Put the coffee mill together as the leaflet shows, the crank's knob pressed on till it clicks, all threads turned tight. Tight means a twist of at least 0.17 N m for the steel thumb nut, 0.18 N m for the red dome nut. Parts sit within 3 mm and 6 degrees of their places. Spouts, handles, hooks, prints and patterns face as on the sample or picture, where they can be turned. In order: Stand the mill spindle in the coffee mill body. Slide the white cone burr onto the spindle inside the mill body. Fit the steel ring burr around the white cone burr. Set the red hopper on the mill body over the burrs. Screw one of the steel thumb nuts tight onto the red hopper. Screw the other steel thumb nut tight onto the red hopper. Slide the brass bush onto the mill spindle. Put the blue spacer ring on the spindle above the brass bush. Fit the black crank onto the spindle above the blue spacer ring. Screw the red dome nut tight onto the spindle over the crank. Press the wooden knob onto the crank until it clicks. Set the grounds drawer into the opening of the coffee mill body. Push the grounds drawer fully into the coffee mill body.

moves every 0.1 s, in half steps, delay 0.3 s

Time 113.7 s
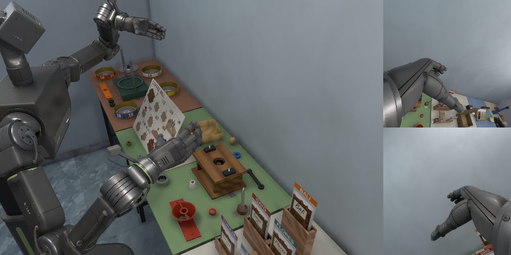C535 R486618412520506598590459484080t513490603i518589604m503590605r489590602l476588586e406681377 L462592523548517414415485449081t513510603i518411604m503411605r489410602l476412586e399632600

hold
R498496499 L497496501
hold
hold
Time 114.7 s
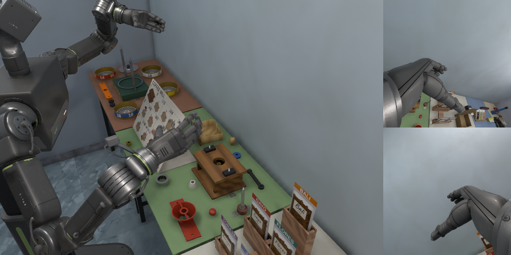C535 R486612412520506598590459484080t513490603i518589604m503590605r489590602l476588586e406674378 L462586523548517414415485449081t513510603i518411604m503411605r489410602l476412586e398625600

B514461523
B517453527
B519447531
B522442534
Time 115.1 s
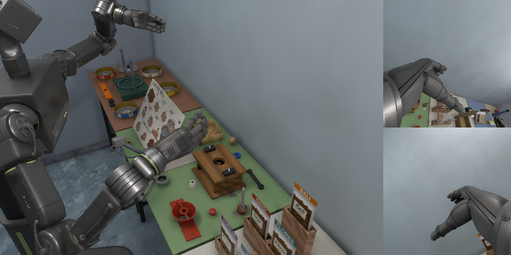C535 R491612410517507598590459487080t513490603i518589604m503590605r489590602l476588586e412674372 L463586521551517416417485446081t513510603i518411604m503411605r489410602l476412586e397625594

B523439537
B524436538
B524435538
B525436538
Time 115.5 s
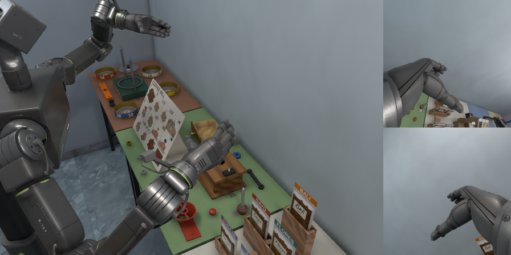C535 R506612400508506599591459495080t513490603i518589604m503590605r489590602l476588586e430674357 L468586508558517421422485439081t513510603i518411604m503411605r489410602l476412586e396625577

B524438537
B522442534
B519447531
B517453528
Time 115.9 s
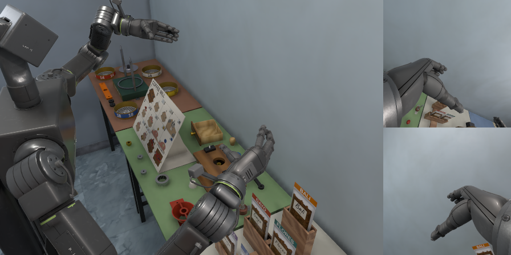C535 R526612392497506600591459505080t513490603i518589604m503590605r489590602l476588586e456674340 L477586494567517428429485431081t513510603i518411604m503411605r489410602l476412586e397625555

B514460524
B511469518
B508478513
B505488507
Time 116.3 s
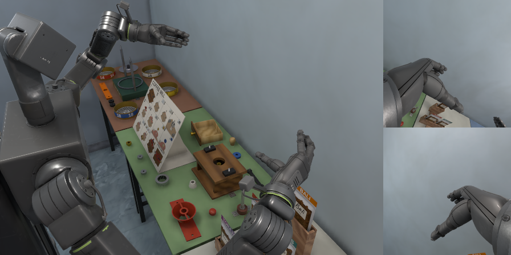C535 R544612386488506599590459514080t513490603i518589604m503590605r489590602l476588586e478674328 L485586483573518434436485425081t513510603i518411604m503411605r489410602l476412586e399625536

hold
hold
hold
hold
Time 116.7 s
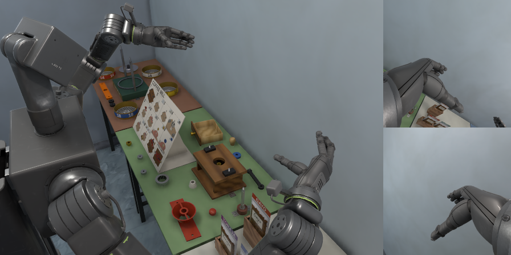C535 R552612384483506598590459518080t513490603i518589604m503590605r489590602l476588586e489674324 L489586478576518438439485422081t513510603i518411604m503411605r489410602l476412586e400625528

hold
hold
hold
hold
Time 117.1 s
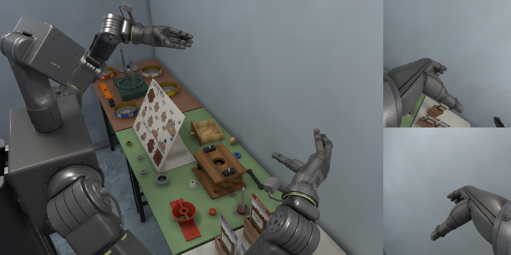C535 R551612385484507598590459518080t513490603i518589604m503590605r489590602l476588586e488674324 L488586480576517437439485422081t513510603i518411604m503411605r489410602l476412586e401625528

hold
hold
Lr500506501l500501500
Li501500500m501500500r500528499l501515506
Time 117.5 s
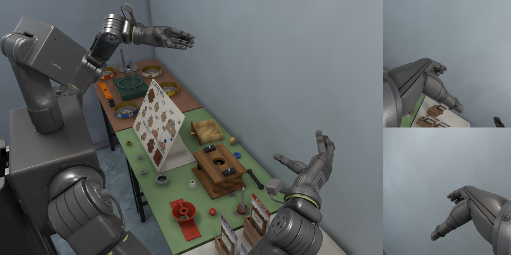C535 R551612384484506598590459518080t513490603i518589604m503590605r489590602l476588586e488674324 L489586479576517437439485422081t513510603i518411604m503411605r489410602l476412586e401625528

Li502500500m502500500r501552479l504541500
Lr502549457l506553479
Lr500528459l504538462
Lr500505475l501516465
